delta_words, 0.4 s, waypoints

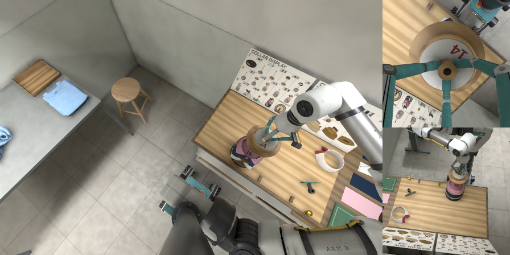R 328 670 214, 0 100 0, -89 0 46, 25, tips 0 -18 199, 18 11 199, -15 9 199. Base. Camera 1037, 0 93 36, 100 0 0

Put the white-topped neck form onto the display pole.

R right 1 down 50 away 2 tipleft 1 close 15t500518494i476483490m523486490 B500500500
